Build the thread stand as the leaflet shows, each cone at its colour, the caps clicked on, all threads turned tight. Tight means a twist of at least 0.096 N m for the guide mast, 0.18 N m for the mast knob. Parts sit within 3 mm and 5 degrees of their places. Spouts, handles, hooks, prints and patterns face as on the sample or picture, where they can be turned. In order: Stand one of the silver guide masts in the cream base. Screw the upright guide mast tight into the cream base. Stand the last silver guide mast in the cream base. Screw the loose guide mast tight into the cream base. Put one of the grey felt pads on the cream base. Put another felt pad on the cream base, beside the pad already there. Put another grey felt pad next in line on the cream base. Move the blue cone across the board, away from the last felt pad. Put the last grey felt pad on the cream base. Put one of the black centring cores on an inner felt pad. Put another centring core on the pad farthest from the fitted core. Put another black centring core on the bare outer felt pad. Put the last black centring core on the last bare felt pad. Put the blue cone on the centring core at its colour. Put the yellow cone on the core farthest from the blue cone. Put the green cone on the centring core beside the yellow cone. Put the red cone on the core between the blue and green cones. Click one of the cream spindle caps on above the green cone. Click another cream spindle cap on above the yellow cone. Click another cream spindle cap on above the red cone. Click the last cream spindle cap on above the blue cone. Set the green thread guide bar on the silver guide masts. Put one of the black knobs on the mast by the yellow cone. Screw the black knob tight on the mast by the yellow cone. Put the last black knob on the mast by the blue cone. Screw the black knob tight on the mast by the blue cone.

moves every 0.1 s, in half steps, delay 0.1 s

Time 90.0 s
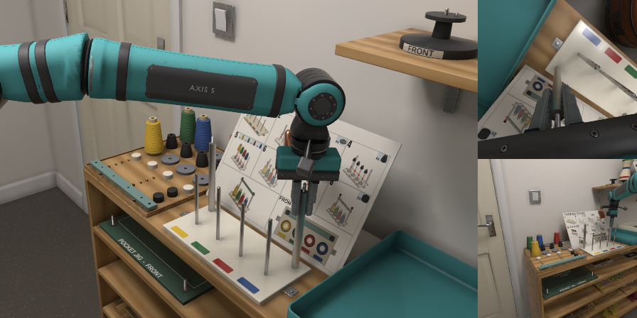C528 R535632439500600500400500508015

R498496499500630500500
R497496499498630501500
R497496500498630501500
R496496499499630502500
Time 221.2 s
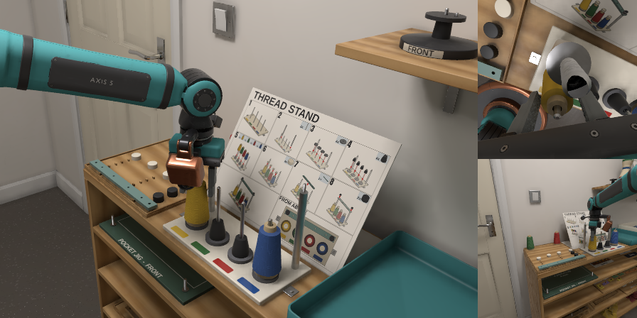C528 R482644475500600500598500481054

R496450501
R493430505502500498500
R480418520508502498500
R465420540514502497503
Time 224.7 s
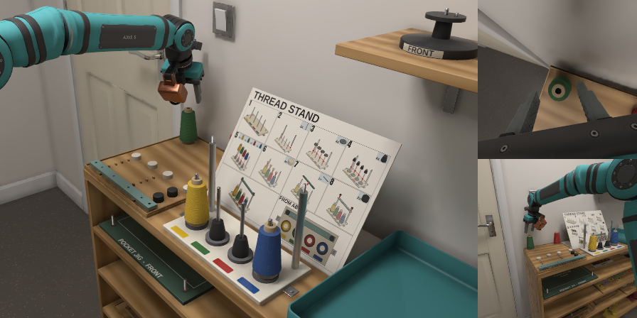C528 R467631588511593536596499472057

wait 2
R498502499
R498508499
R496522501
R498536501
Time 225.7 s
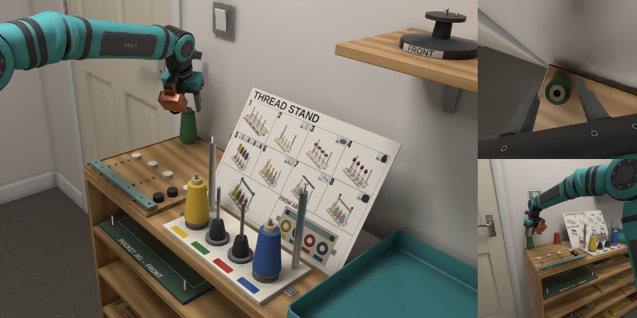C528 R466639588511593536596499472057

R499528498
R499516498
hold
hold
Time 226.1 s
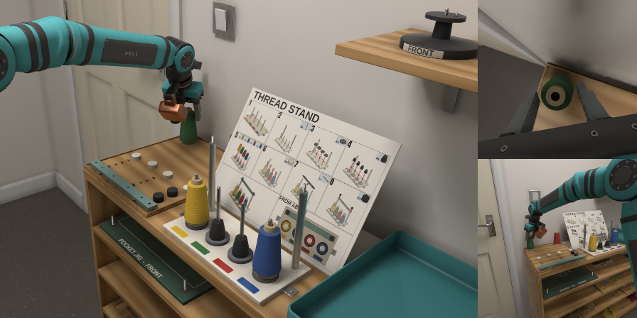C528 R466646588511593536596499472057

hold
R498496499500500500481
hold
hold
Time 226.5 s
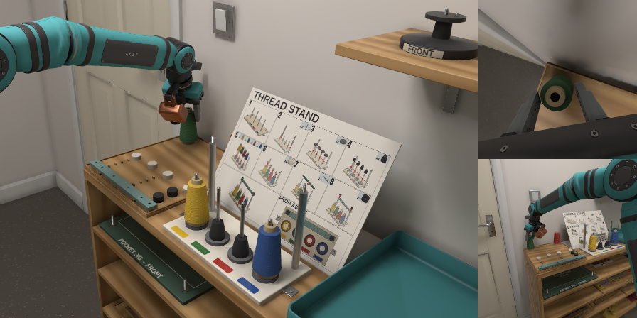C528 R466646588511593536596500472043

hold
R499496498500500500494
R498488494
R499480488
R499464467
R502454441500502500500
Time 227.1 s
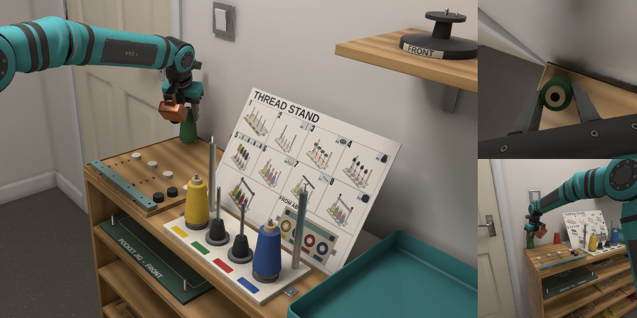C528 R466645588511593536596500472043

R502446406
R502444379
R502444360500502500500
R502446353500504500500
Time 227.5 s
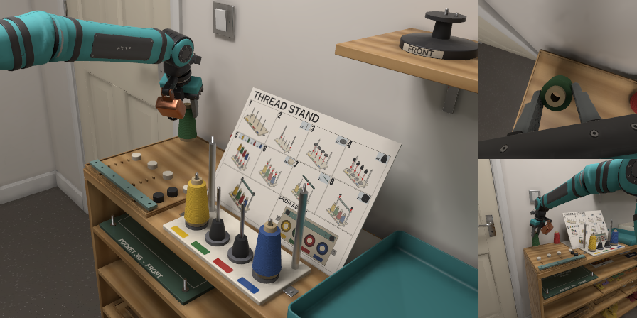C528 R467637574511593536596500472043

R504446351
R504448348500504500500
R503448348
R504448348
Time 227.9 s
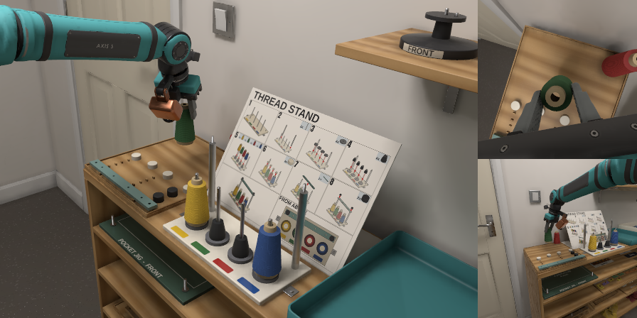C528 R468628548511592536595500470043

R506448349498502501500
R506448349498504501500
R508448350
R509448349
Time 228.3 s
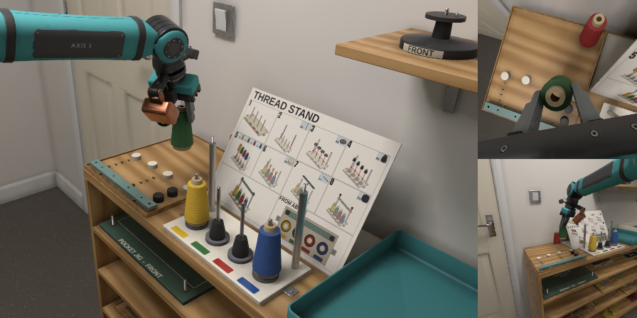C528 R469619522512592536595500469043

R517450351497504499500
R526452354
R544456362500504500500
R562462368500504500500
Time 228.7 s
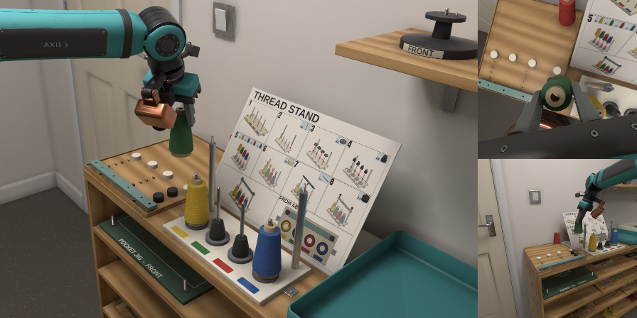C528 R471611496513593536594500467043

R575472378
R580486386
R576502400498504501500
R567512416
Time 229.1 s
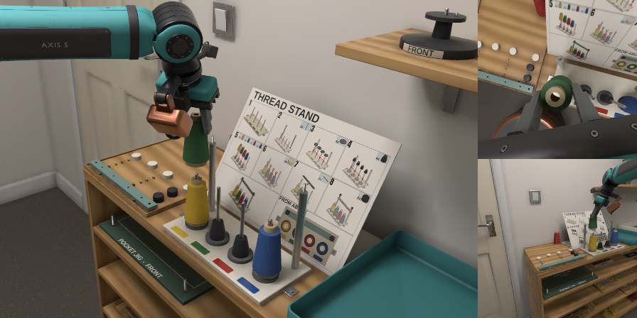C528 R483606474513592536594500466043

R551514436
R535512457499502498500
R517506476
hold
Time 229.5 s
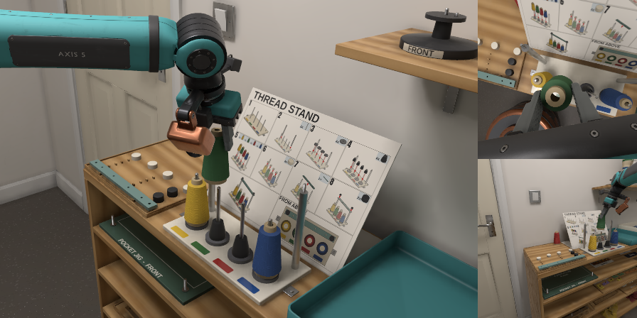C528 R493609462513593535593501464043

hold
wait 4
R496496501
hold
hold
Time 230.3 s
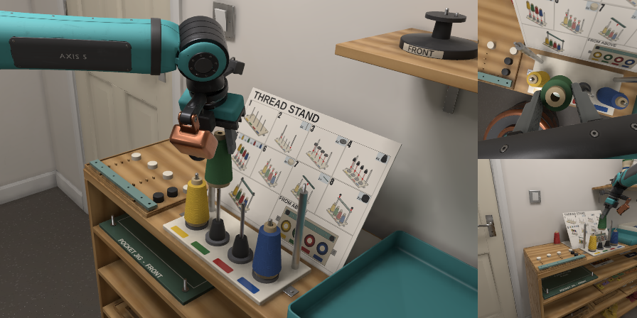C528 R494609461514593535593500464043

hold
R497500499
R497502499
R499510498
R499516498
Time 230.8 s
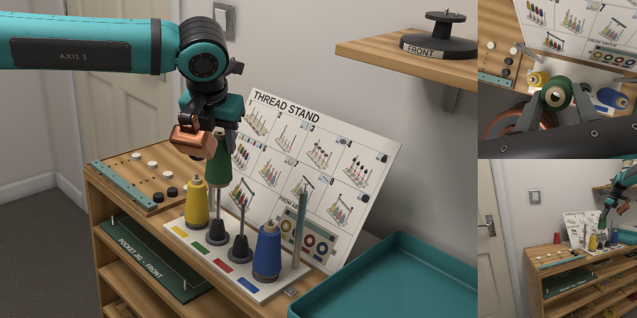C528 R494609461514593535593500464043

R497528499
R497536499
R497552499499500498500
R497566499
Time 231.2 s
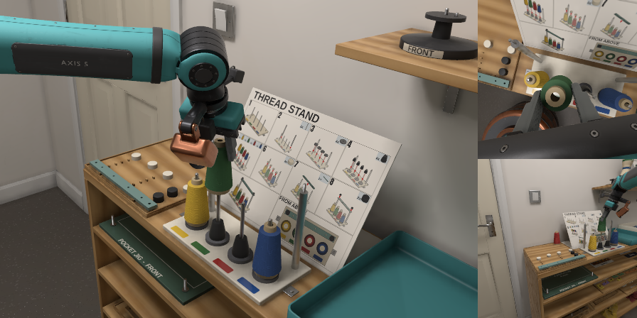C528 R494614461514593535593500464043

R497578499
R496584500
R496586500
R497582499
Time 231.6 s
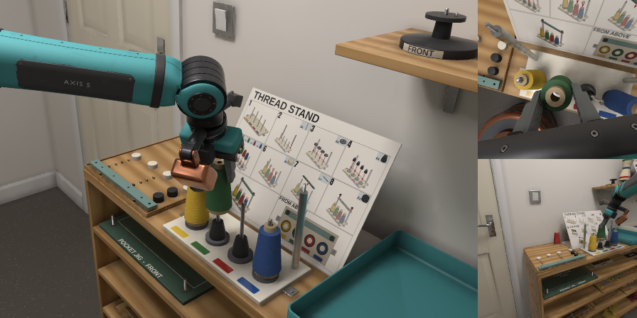C528 R494627461514593535593499464043

R497568499
R497550499
R497530499
R497516499
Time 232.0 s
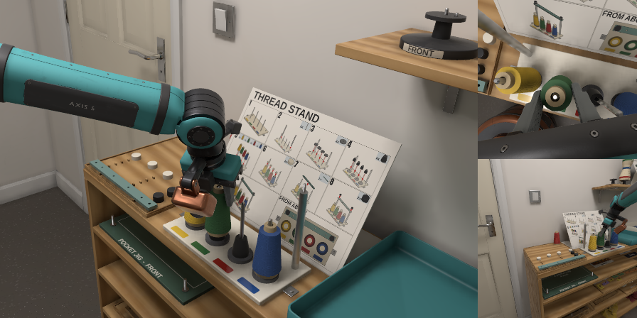C528 R494641461514593535593500464043

hold
hold
hold
R497496499500500500511
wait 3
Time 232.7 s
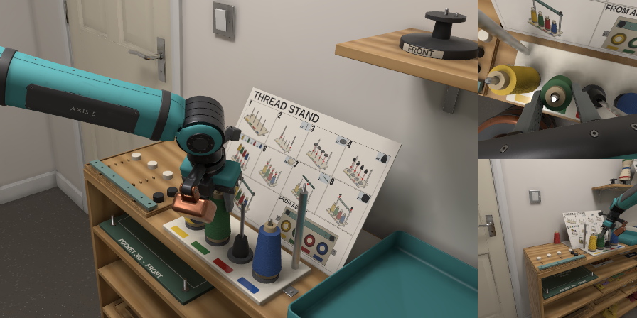C528 R494643461514593535593500464043

hold
hold
hold
R498490501500498500500
R498478501500492500500
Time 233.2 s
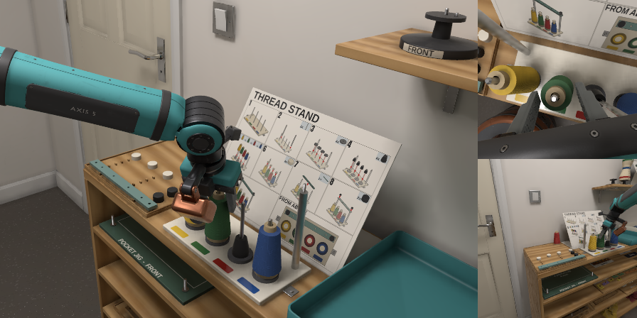C528 R494643461514593535593500464054

R496458501500476500500
R494442502500456500500
R490432508500430500500
R485434514500410500500
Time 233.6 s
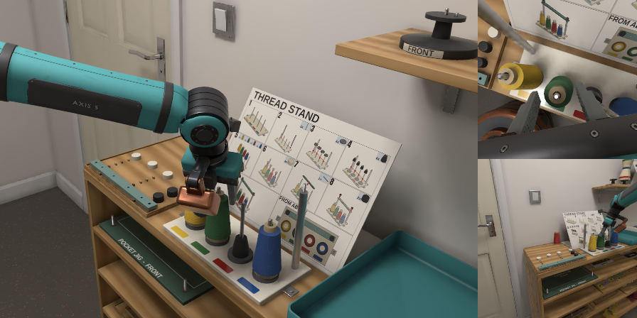C528 R494637461510593536597499475054

R479442521500394500500
R474448528502388500500
R470454531502384500500
R469456534502384501500
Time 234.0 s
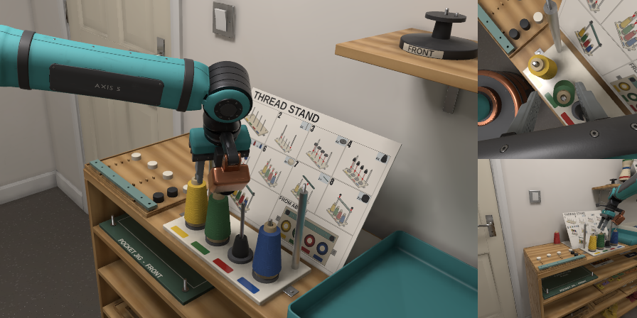C528 R491627465488593535594499534054

R470458533499384502500
R470456532499386502500
R470456533500386500500
R469458534501386502500
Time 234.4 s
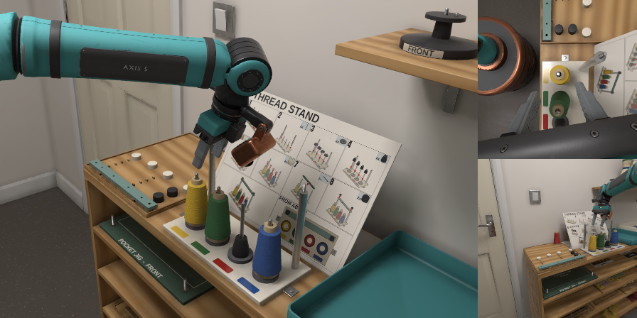C528 R487620471468593518550500587054

R471462538501384502500
R476466547500384502500
R482472558500384500500
R488478569500386500500
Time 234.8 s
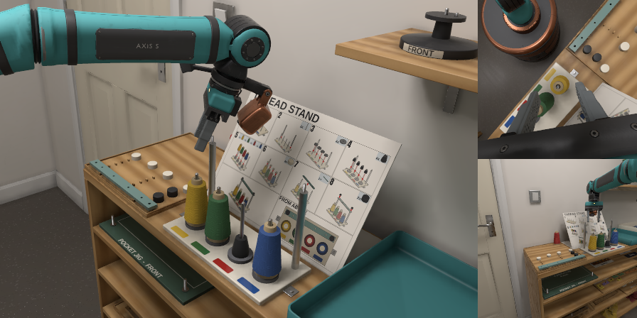C528 R482613477463593493482500598054

R491484576500386500500
R496486581500386500500
R504494588500386500500
R518502594500386500500
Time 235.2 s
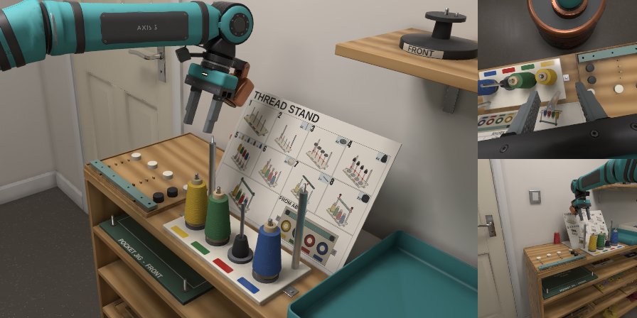C528 R481610490476593471423500564054

R532512601500386500500
R542518606500384500500
R548522612500384500500
R551524612500384500500
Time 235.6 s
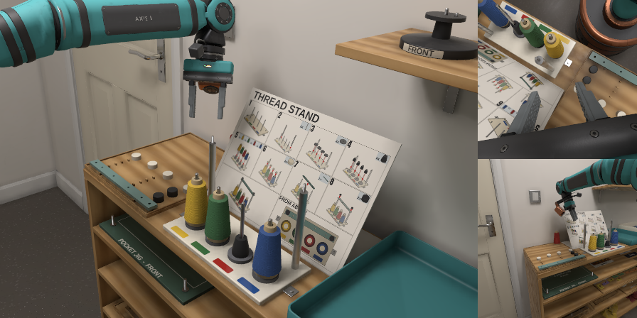C528 R486612507500593462400500499054

R552524613502386500500
R554526612502388501500
R550532608503396499500
R548542598501408498500
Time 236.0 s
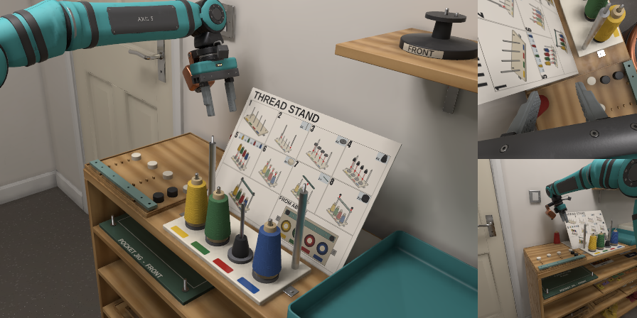C528 R495617528524593471424499435054

R538554581502432499500
R528560563502456499500
R518552540502478499500
R510540524
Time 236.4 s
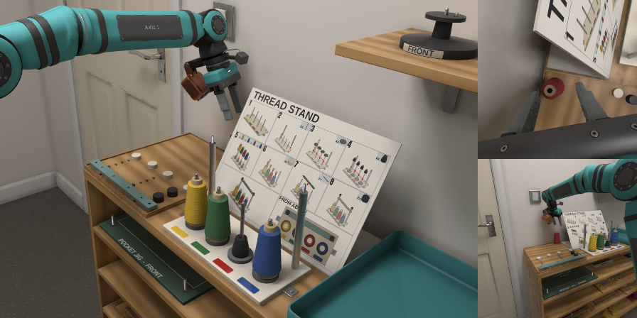C528 R502625543534593485460499408054

R504522509
hold
hold
hold
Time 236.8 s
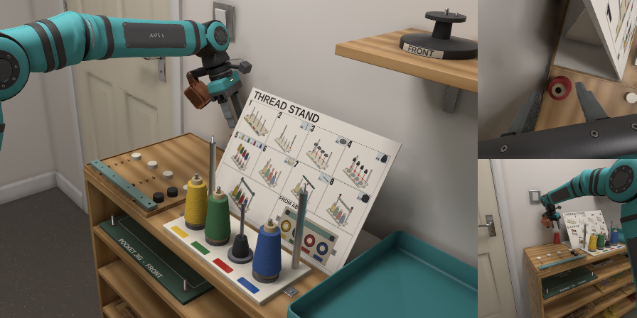C528 R504631546535593486464500407054

R498500501
R498508501
R498522501
R499534498
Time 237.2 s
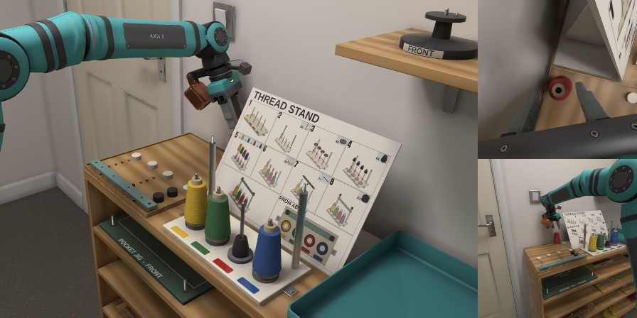C528 R504632546535593486464500407054

R499546498
R499554498
R497550499
R497542499
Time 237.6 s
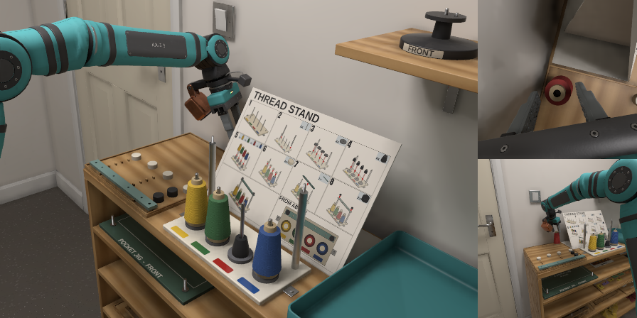C528 R504641546535593486464500407054

R497526499
R498514501
hold
R497500499
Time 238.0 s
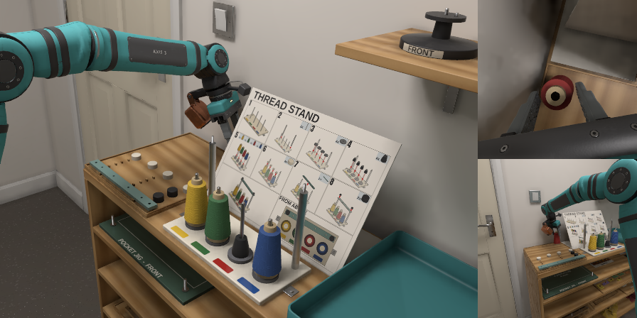C528 R504646546535593486464500407054

hold
hold
hold
R497498499500500500484
hold
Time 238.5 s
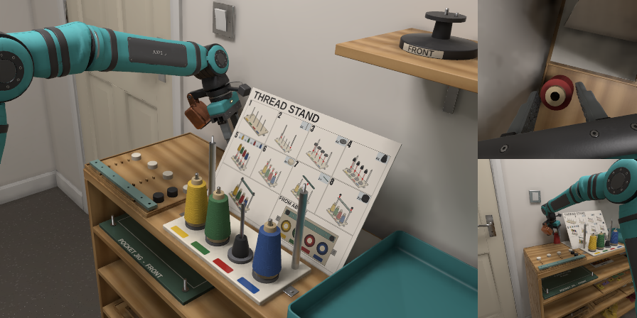C528 R504646546535593486464500407054

hold
hold
R497496499
R497488499500500500494
R497474499
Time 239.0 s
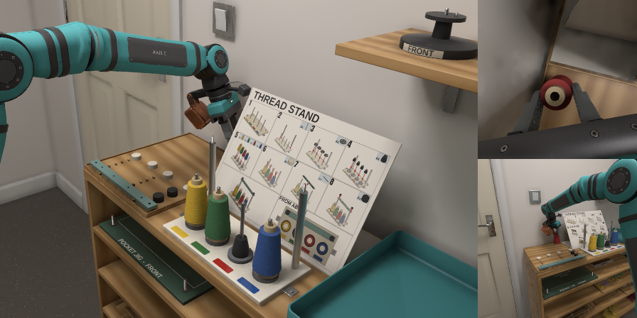C528 R504646546535593487464500407043

R498448501
R500422500
R500394500
R497374499
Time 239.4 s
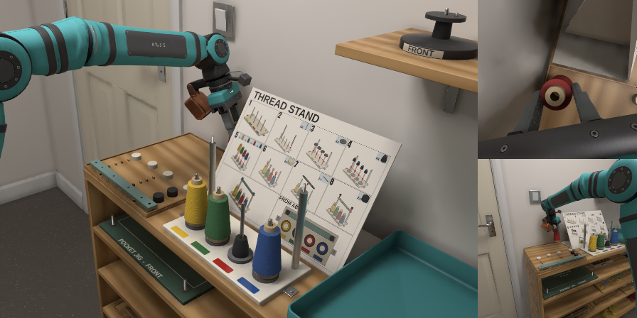C528 R504637546535593487464500407043

R497364499
R497360497
R498362494
R495368487
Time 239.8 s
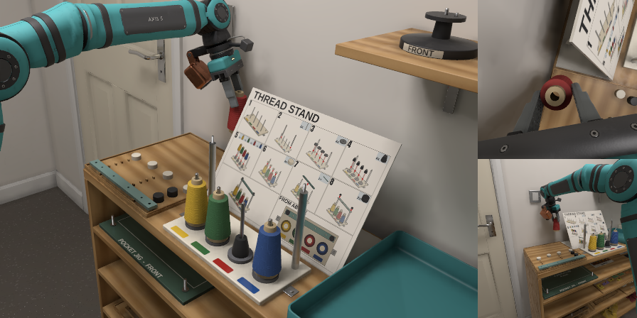C528 R504614546535593487464500407043

R490384468
R481404441500498500500
R470428406500496500500
R461448380
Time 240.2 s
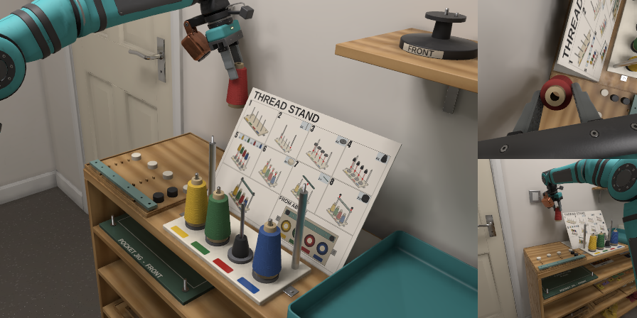C528 R502595540535593487465500406043

R455464363500496500500
R454470357500496500500
R459476355500494500500
R466484355
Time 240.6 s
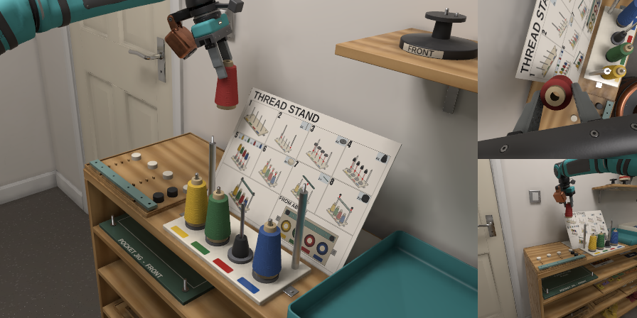C528 R495589516535593488467501405043

R483498356497494499500
R497512358497494499500
R515528358498492501500
R526540360500492500500
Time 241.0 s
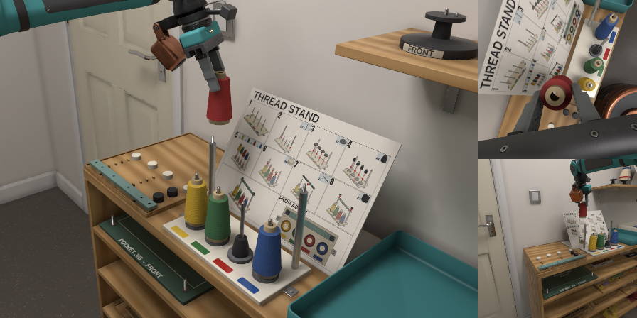C528 R493589491536593489471500404043

R536548366500492500500
R537550373499492498500
R539550382498494501500
R536550390498494500500
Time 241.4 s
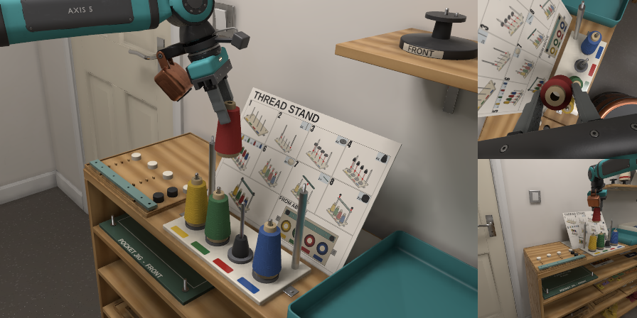C528 R499598468536593492476501403043

R532546402500494500500
R527540414500494498500
R520530434
R513520454
